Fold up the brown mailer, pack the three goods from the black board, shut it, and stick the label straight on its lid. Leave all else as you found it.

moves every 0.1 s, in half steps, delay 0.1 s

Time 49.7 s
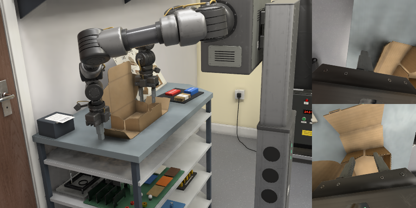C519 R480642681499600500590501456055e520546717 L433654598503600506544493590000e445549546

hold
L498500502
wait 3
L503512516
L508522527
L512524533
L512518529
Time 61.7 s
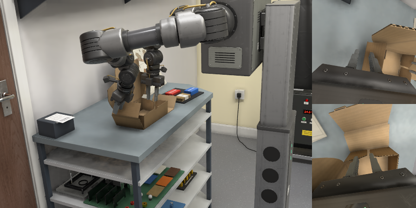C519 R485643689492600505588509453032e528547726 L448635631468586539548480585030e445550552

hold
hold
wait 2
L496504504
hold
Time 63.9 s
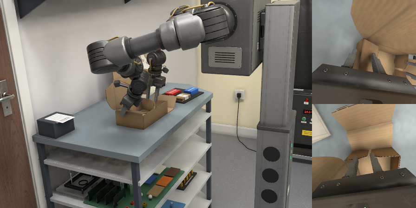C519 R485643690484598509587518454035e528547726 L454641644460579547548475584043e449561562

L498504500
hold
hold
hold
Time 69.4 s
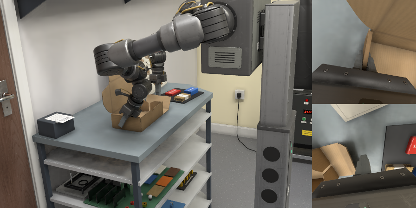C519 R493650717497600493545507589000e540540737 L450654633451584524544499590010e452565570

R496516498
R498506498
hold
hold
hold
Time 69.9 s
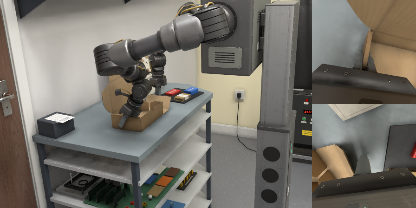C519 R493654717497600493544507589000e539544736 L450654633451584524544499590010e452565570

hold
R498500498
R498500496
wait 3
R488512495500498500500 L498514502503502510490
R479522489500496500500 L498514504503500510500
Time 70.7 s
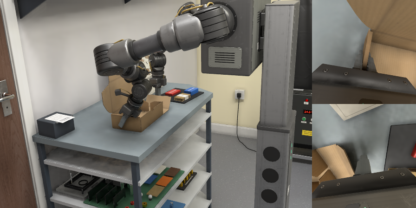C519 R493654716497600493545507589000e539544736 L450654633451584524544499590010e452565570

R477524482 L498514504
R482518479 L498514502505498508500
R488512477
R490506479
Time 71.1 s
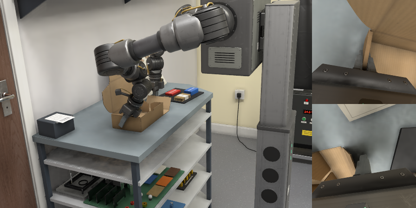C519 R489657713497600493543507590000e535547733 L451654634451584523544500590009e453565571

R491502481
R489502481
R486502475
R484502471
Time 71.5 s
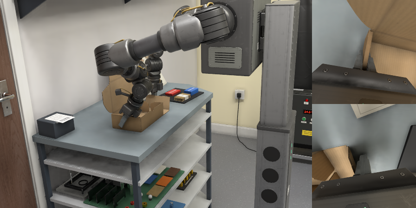C519 R487658709497600493543507590000e533548731 L451654634451584523544501590009e453565571

R484502469
R486500475
R491492485
R493484488
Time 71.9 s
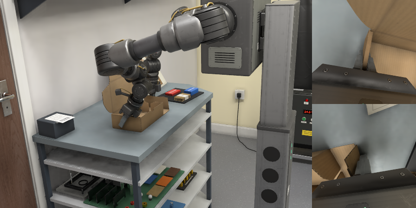C519 R485658704497600494543507590000e530549728 L451654634451584523544501590009e453565572

R493476488
R493472486
R491468483
R490466479498498504500
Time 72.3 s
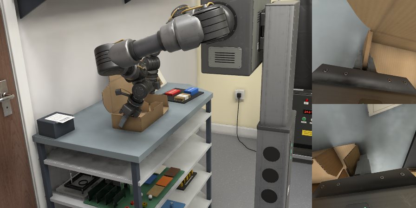C519 R484654704497600495544506590000e530546728 L451654634451584523544501590009e453566571

R488466477501500516500
R488466475502502530500
R486468473501502540500
R486468473499504544518e547494539
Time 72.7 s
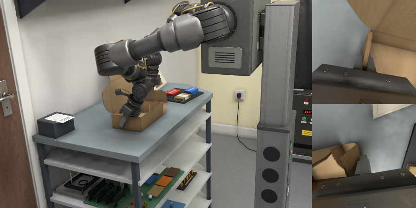C519 R483647701488599497544508590000e532542731 L451654634451584523543500590009e453566571

R484460479499506540500
R487452485501506536532
R485454483502504532500
R489468481506504530522
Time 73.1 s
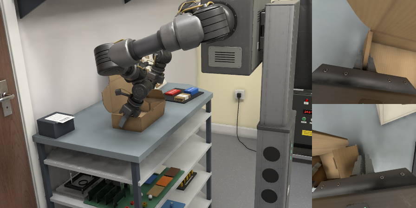C519 R480639696461592499543519588016e541540738 L451654634451584524544500590009e453565571

R486484475504504522500
R484494471501504516505
R482504467497504512500
R483512465495504512506
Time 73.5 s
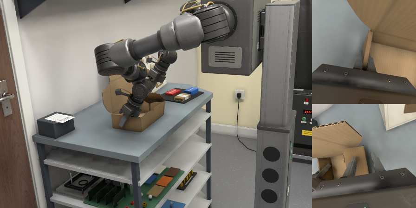C519 R478634692446584503542524588043e542542738 L451654634451584523544501590009e453565571

R484522467495502514500
R486528473497502514500
R489528481503502508500
R493524486506502502493e476516480
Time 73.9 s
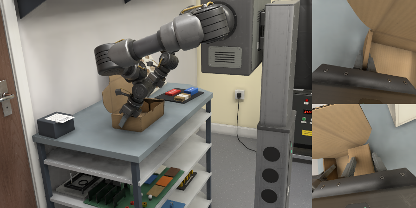C519 R475638685439579502541530586049e541549737 L451654634451584523544500590009e453565571

R493522490510500497500e466504470
R495520492514500493488e461504467
R495520492517500491500e453502459
R496520494519500489496e450504451
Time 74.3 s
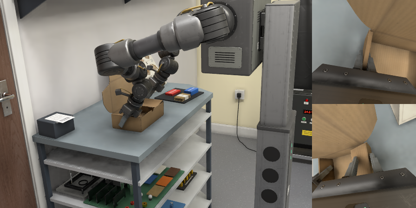C519 R474641683439579507542524588033e535552732 L451654634451584523544500590009e453565571

R496520498519500489500e452502453
R496520498515500491494e461502461
R496520500514500493496e469506464
R496522496512500493500
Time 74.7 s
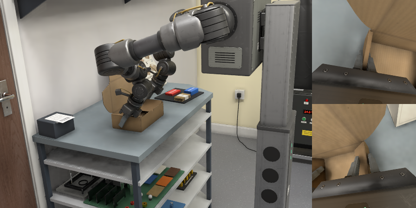C519 R474644683444581518543510590025e527552724 L451654634451584523544500590009e453565572

R496526496510500493500
R496530498506500496490
R500526502504500496485
R503520508502500498490
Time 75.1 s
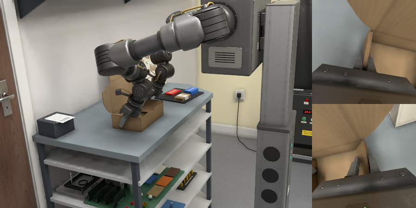C519 R474648683447581524543502590027e522554718 L451654634451584523543500590009e453565572

R502514506500498498490
R500518504500498498491
R500524502500500498492
R500532500498500498493
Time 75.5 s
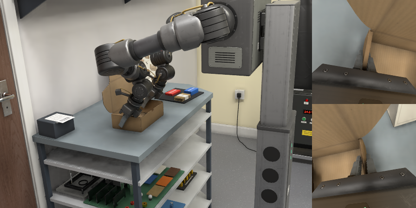C519 R474649684447581525543500590014e523555718 L451654634451584523543500590009e453565572

R498530498498498496494
R498528496498498496495
hold
hold
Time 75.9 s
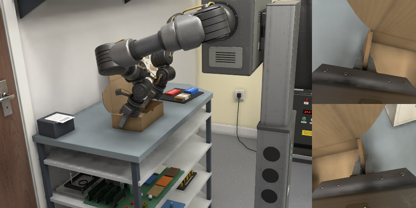C519 R475650685447580526544500590008e523556718 L451654634451584523543500590009e453565571

R498532496
R498540494496498496509
R498550494
R496552496498500496509
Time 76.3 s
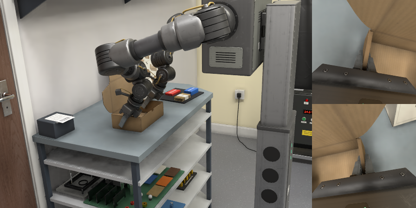C519 R475651685447581526543500590010e523557718 L451654634451584523543500590009e453566571

R494540496500498502500
R492534499
hold
hold
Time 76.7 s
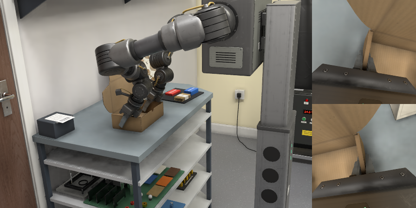C519 R475654684452585524544499590010e523558718 L451654633451584523543500590009e453566572

hold
hold
hold
hold
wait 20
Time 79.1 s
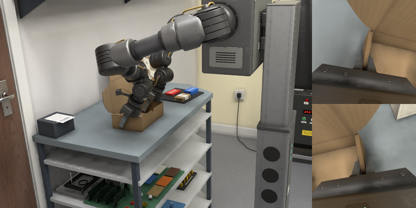C519 R475654684453585523544500590010e523558718 L451654633451584523543500590009e453566572

hold
hold
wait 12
R492512499505498512490 L496508506
R494500498505498512520 L497504508505500508521
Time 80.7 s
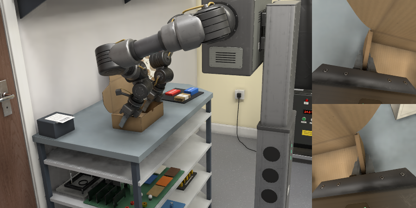C519 R475654684453585523544500590010e523557718 L451654633451584523543500590009e453566572

R494494498 L497502508
R496490496 L498498506
R504484498502500506500 L504486502502500504500
R512468495500500500500 L510470495500500500500
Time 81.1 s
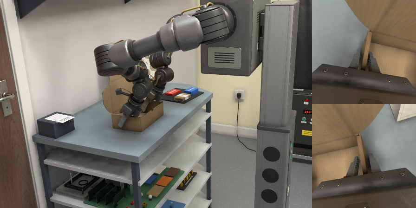C519 R475653684450583524543500590030e523557718 L451653634450583524543500590030e453566572

R520440497495500492500e495450508 L515440489497500492500e489444511
R530422500491502485510e497428516 L520420476495500486493e479402512
R542420521488504477500 L513414457497500482500e469374488
R552438548486506469523 L501426432498500478488e467394436
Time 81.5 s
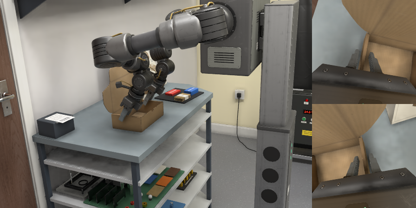C519 R478643683454586521543501590030e523549720 L453643632454586523544499590024e450556573

R556456576481508463500 L483442411502500476500
R557472590479506461510 L475454400506502475494
R559484590481496465500 L468460396506502477500
R560492582488480469505 L471462402507502479495
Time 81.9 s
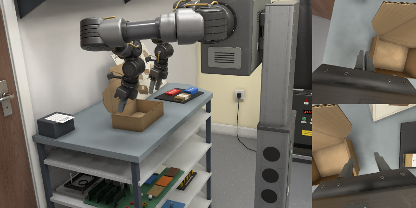C519 R489633696475596512547501588062e534537733 L452630617467591524543492590003e444540553

R559500566494456474500 L481470429505502484500
R556508558497438480505 L489482453505500488500
R552512548499430484500e542492525 L495494480
R554516548499426486500e540488523
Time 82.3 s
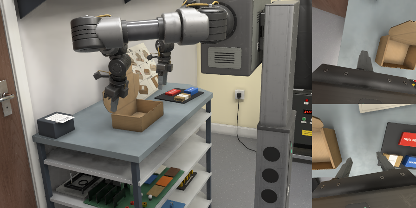C519 R501632709491600503523499597072e547534742 L447624601478593528543483589000e445537528

R553514544498426494500 L498500500
R553512544494426502500
R553512542491428511500
R553512544489428517503
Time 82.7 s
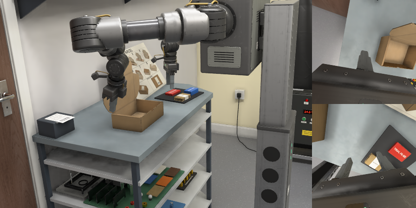C519 R511635718496600498474501597072e558533747 L447624600479594528542483589000e445536526

R551514544487428521500
R549516543485430521500e610524526 Le498500500
R541522535489444519500
R530528524493460513500
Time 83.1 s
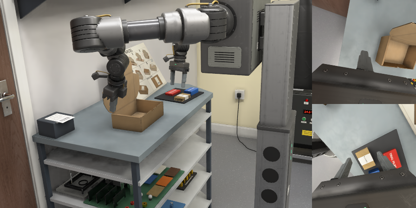C519 R521637727487598485431502573075e579536754 L447624600479594528543483589000e445536526

R515528511496476506500
R504522504498490502500
R500514500
hold
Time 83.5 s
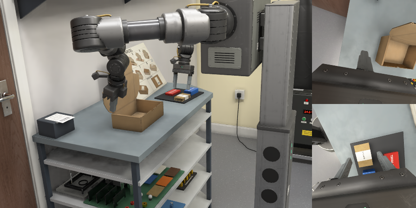C519 R525642730485597479419500558075e585539755 L447624600479594528543483589000e445536526

hold
hold
hold
L500500500
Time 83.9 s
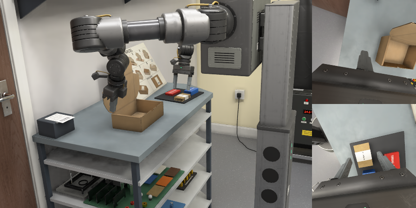C519 R525643730485597479419500558075e585540755 L447624600479594528543483589000e445536526

R502500500 L502498498
hold
R502500500
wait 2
R504514498
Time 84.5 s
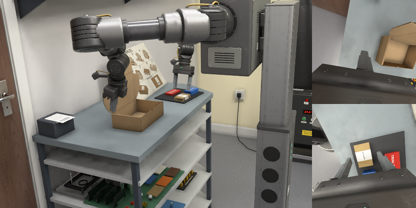C519 R525643730485597479419500558075e585540755 L447623600479594528543483589000e445536526

R506528496500502500500
R508544493
R506548496
R504544498
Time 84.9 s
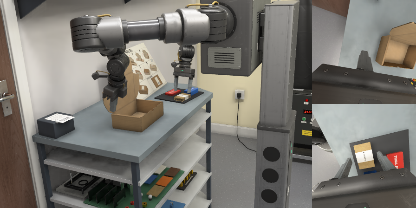C519 R526648729485597479419500559075e585542754 L447623600479594528542483589000e445536526

R500528500500500500466
R500514500
R500506500
hold
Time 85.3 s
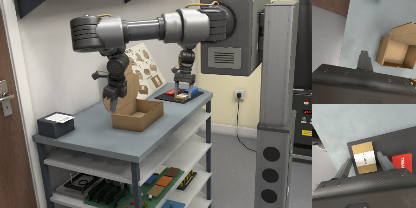C519 R526654729485597479419500559073e583546754 L447624600479594528542483589000e445536526

R500502500
hold
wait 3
R500484500
R498466498500502500500
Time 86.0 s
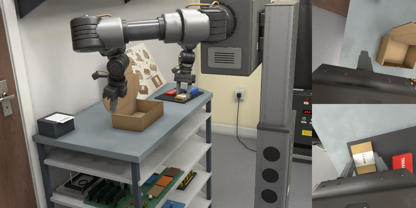C519 R527655729485597479419500559054e583546754 L447624600479594528543483589000e445536526

R492446495500512502500
R485438487500526500500
R468444478500546500500
R456460469498560500500e478486498
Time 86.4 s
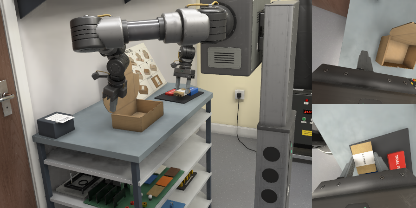C519 R525646728483597481424499566054e586542755 L447624600479594528543483589000e445536526

R447472464498570500500
R443476462500576500500
R443478462500578500500
R445476462500576500500
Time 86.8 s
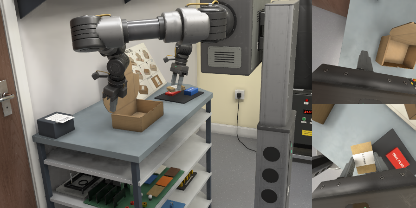C519 R515639722476597490461500592054e579540754 L447624600479594528542483589000e445536526

R445476462500576500500
R445478462500576500500e401488467
R445480456500570500500e393482460
R444482446500560500500
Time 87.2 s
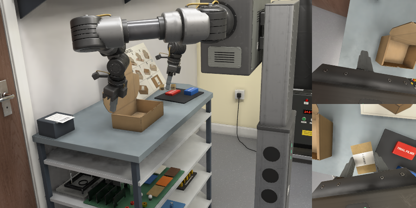C519 R504634714474596503512500599054e563540750 L447624600479594528542483589000e445536526

R445486428500542500500
R445494412500524498500
R447500400
R446502394500504500500
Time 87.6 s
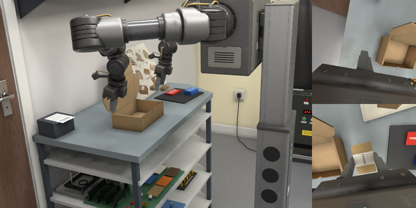C519 R493632701476597510541500591054e542538738 L447624600479594528542483589000e445536526

R446502392e407502408
R444502390
R444502390
R446504390
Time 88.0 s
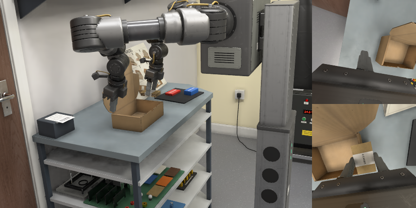C519 R482632680476597511543500590054e523539721 L447624600479594528542483589000e445536526

R446504390e436506390
R446504390e440486386
R448504393e450486385
R453504403
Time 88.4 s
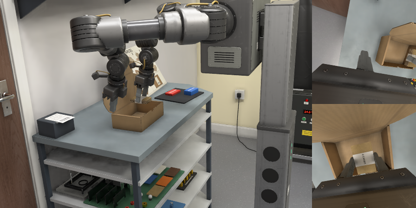C519 R471633658477597511543500590054e509539700 L447623600479594528543483589000e445536526

R465502426
R479504455 L502502500
R491500481
hold
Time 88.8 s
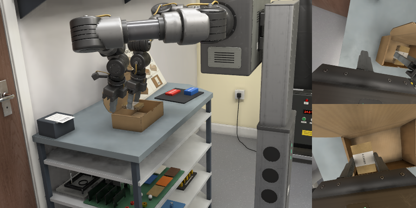C519 R464634643476597511543500590054e504540684 L447624600479594528542482589000e445536526

hold
hold
hold
R498522502
R498546504
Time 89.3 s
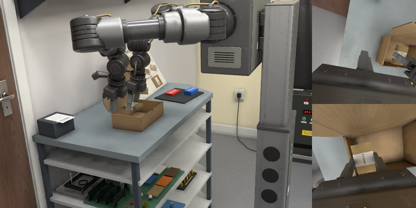C519 R463634642476597511543500590054e504540683 L447624600479594528543483589000e445536526

R498574504500500498500
R498582504
R500578502
R502560500
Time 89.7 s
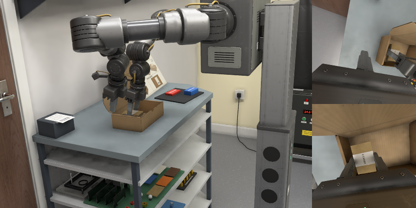C519 R463646643477597511543500590054e504549681 L447624600479594528542483589000e445536526

R502538498
R502522500500500502512
R500508500
R500504500
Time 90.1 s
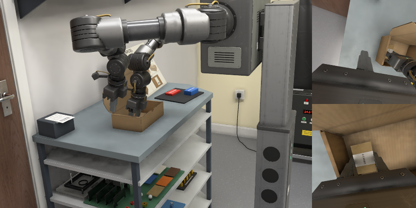C519 R463655643477597511543500590054e505555680 L447624600479594528542483589000e445536526

hold
hold
hold
R500482500
R500460500
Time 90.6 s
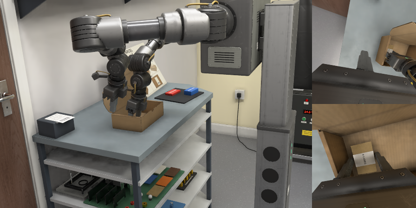C519 R463656643477597511543500590066e505556680 L447624600479594528542483589000e445536526

R500428502
R502408506e493428519
R512408521500500498500
R521424545
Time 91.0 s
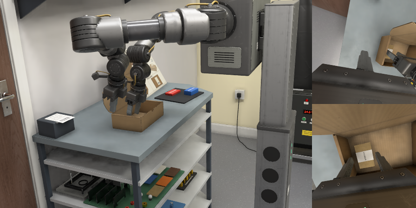C519 R463644643476597511543500590066e504547683 L447624600479594528543483589000e445536526

R538456575500500496500
R547480599500500496500
R556496612498500494500
R558500614498500494500
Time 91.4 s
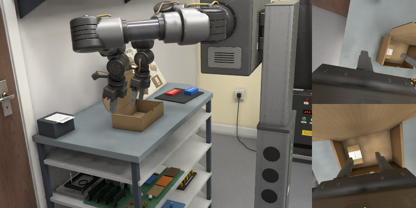C519 R470633656478597511543500590066e508538697 L447624600479594529542482589000e445536526

R558500614498500494500
R556500614e568486601
R557500616498500496500
R558500612498500496500
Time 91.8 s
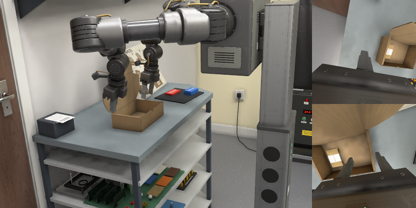C519 R481633678481598509543500590066e521537718 L447624600479594528542482589000e445536526

R558500614498500494500
R557500616498502494515
R553502616495504490500e585492566
R548504613493506486531e578488552
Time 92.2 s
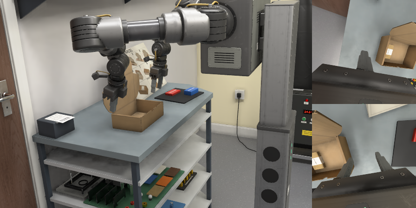C519 R492633701484598508543500590070e538535736 L447624600479594528543483589000e445536526

R544508615493510482500
R540510613491512483515
R539510618493512484500
R541510617493512488500
